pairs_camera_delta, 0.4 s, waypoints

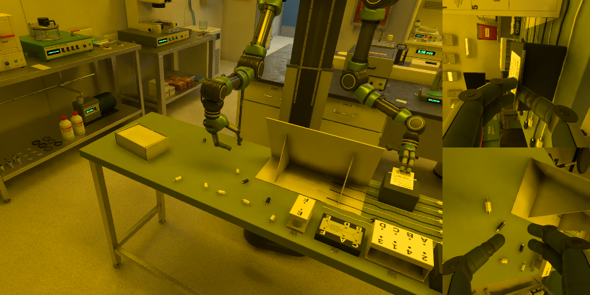R 47 -14 1173, 59 68 45, 81 -52 -28, 30, tips 0 -24 146, 12 23 147, -12 23 146. L 731 95 1192, -49 61 -62, 6 74 67, 0, tips 0 7 144, 12 -6 146, -12 -7 146. Base. Camera 1608, 4 -85 -52

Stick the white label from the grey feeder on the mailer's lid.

R: position x=+0 y=-1 z=+1 rotation rx=+0.0 ry=+0.0 rz=+0.0 grip=+1 thumb thumb_x=+0 thumb_y=+0 thumb_z=+0 index index_x=+0 index_y=+0 index_z=+0 middle middle_x=+0 middle_y=+0 middle_z=+0 | L: position x=+10 y=-33 z=-3 rotation rx=-0.1 ry=-0.1 rz=+0.0 grip=+1 thumb thumb_x=+0 thumb_y=-7 thumb_z=-2 index index_x=+0 index_y=+5 index_z=-2 middle middle_x=+0 middle_y=+6 middle_z=-3 | base forward=+0 left=+0 turn_left=+0.0
